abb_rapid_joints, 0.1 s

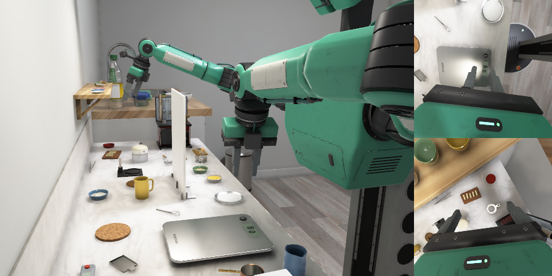R joints 95 82 -74 81 78 -91 21, 559 -712 243, 34 -17 -93, -41 -91 1, 110. L joints 111 41 -99 135 -74 68 -9, 371 76 157, -3 -25 -97, -98 17 -1, 30. Torso joints 514. Base. Camera 663 759 405, -28 -93 -23, -96 28 1
T_ROB_R: MoveAbsJ [95.0,82.5,-73.5,81.0,78.2,-90.7,20.7], vmax, fine, tool0;
T_ROB_R: g_MoveTo 110.0;
T_ROB_L: MoveAbsJ [110.7,40.9,-98.9,134.8,-74.1,68.0,-8.7], vmax, fine, tool0;
T_ROB_L: g_MoveTo 30.0;
Set_torso [513.8];
Set_base [0.0,0.0,0.0];

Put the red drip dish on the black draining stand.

T_ROB_R: MoveAbsJ [93.2,82.9,-74.1,81.0,77.8,-87.7,22.1], vmax, fine, tool0;
T_ROB_R: g_MoveTo 70.0;
Set_base [0.0,-0.2,0.0];
